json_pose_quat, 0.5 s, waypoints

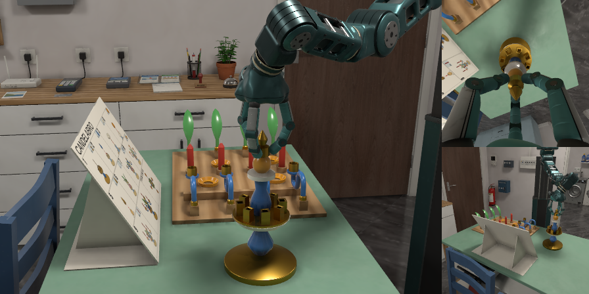R 646 77 258, -1 1 -100, -11 99 1, 27, tips 0 -22 152, 19 11 152, -19 11 152. Base. Camera 1165 828 571, -47 -82 -32, -87 50 -1
{"arm": {"position": [0.646, 0.077, 0.258], "rotation": [0.003, 0.053, -0.999, -0.003], "gripper": 0.027, "thumb": [0.000, -0.022, 0.152], "index": [0.019, 0.011, 0.152], "middle": [-0.019, 0.011, 0.152]}, "base": [0.000, 0.000, 0.000]}

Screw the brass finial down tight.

{"arm": {"position": [0.646, 0.077, 0.257], "rotation": [0.000, 0.537, -0.844, -0.004], "gripper": 0.032, "thumb": [0.000, -0.025, 0.152], "index": [0.021, 0.013, 0.153], "middle": [-0.021, 0.012, 0.152]}, "base": [0.000, 0.000, 0.001]}
